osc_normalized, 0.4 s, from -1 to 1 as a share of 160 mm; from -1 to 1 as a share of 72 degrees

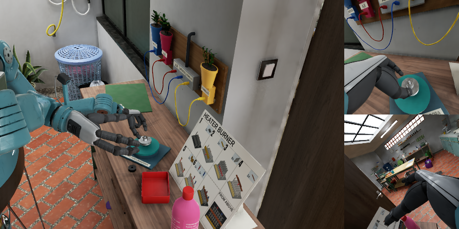R 507 -108 449, 92 30 -25, 31 -95 -3, 96, tips 15 -12 123, 21 106 124, 4 106 125. L 527 352 108, 45 -22 -87, -43 -90 0, 28, tips 15 -17 124, 15 -77 125, 6 -44 74. Base. Camera 559 -697 877, 7 84 -54, 100 -6 5

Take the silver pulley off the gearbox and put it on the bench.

[0.000, 0.000, 0.000, 0.000, 0.000, 0.000, -1.00, 0.000, 0.000, 0.000, 0.000, 0.000, 0.000, 0.000, 0.000, 0.000, 0.054, -0.026, -0.098, 0.000, 0.000, 0.000, 0.42, 0.000, 0.000, 0.000, 0.000, 0.000, 0.000, 0.000, 0.000, 0.000, 0.000, 0.000, 0.000]
